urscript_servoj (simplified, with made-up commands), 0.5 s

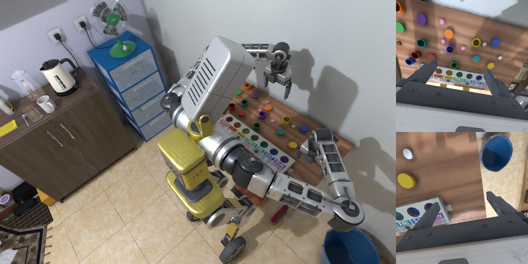R joints 69 69 -75 120 -99 89 -130, 368 -287 68, 0 0 -100, 0 -100 0, 110. L joints 106 13 -92 73 -76 96 -119, 491 28 229, 0 0 -100, 0 -100 0, 110. Torso joints 371. Base. Camera -236 -494 1047, 29 56 -78, 78 -61 -15
right: servoj([1.1996, 1.2095, -1.3144, 2.0957, -1.7317, 1.5550, -2.2668])
right: rq_move(0)
left: servoj([1.8420, 0.2219, -1.6016, 1.2745, -1.3257, 1.6755, -2.0797])
left: rq_move(0)
set_torso([0.371])
set_base([0.000, 0.000, 0.0000])

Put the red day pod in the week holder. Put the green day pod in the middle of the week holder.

right: servoj([1.2071, 1.1700, -1.3076, 2.1023, -1.7277, 1.5766, -2.2278])
right: rq_move(104)
left: servoj([1.8360, 0.2751, -1.6038, 1.3396, -1.3309, 1.6671, -2.0698])
left: rq_move(97)
set_base([0.000, 0.000, 0.0002])
